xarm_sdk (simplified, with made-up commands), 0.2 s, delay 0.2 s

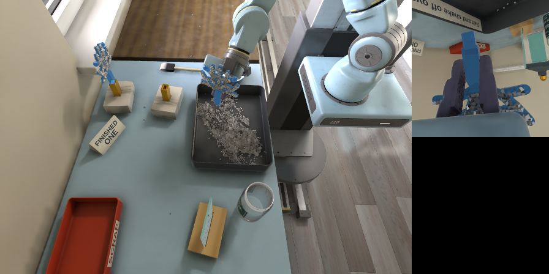R 212 -453 139, 63 -33 -70, 47 88 0, 17. Base. Camera 633 -496 614, -51 0 -86, -2 100 1
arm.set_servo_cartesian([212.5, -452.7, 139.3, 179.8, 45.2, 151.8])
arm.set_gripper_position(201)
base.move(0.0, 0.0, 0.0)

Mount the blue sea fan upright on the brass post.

arm.set_servo_cartesian([189.9, -521.9, 165.7, 180.5, 44.8, 123.2])
arm.set_gripper_position(0)
